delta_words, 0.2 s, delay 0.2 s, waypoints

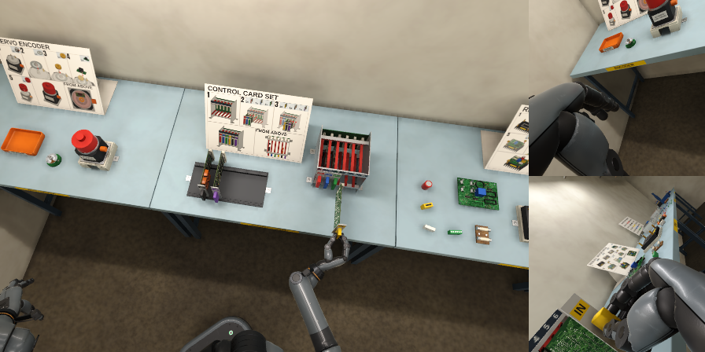R 268 1258 276, 19 -7 98, 98 -7 -19, 5, tips 17 35 122, 24 57 124, 6 56 124, -13 55 120. L -716 1135 54, 0 100 0, 55 0 -83, 96, tips 17 13 122, 29 -106 123, 6 -107 125, -18 -107 121. Base. Camera 1368, 0 93 38, 100 0 0

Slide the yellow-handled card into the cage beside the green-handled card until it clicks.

R right 4 down 1 away 33 tipnear 1 ccw 1 tipleft 1 close 5t507545472i497469482m500483490r500496499 L left 1 B500500500
